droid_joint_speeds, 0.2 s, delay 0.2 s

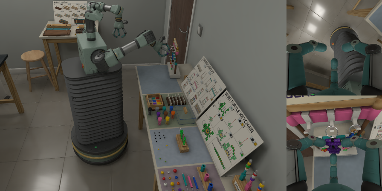R joints 113 2 -120 91 -155 100 31, 661 -33 991, 80 -32 -50, -57 -67 -48, 40, tips 0 -30 132, 24 12 132, -24 11 132. L joints 148 64 -125 128 157 -112 -127, 328 318 1036, 0 0 -100, 76 -65 0, 40, tips 0 28 133, 24 -14 132, -24 -14 132. Torso joints 278. Base. Camera -226 -1580 1867, 31 73 -61, 93 -37 3

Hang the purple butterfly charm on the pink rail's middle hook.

[-0.04, 0.01, -0.02, -0.03, -0.03, -0.03, 0.02, 0.82, 0.000, 0.000, 0.000, 0.000, 0.000, 0.000, 0.000, 0.000, 0.000, 0.00, 0.00, 0.00, 0.00, 0.00, 0.00, 0.00, 0.72, 0.000, 0.000, 0.000, 0.000, 0.000, 0.000, 0.000, 0.000, 0.000, 0.000, 0.000, 0.000, 0.00]
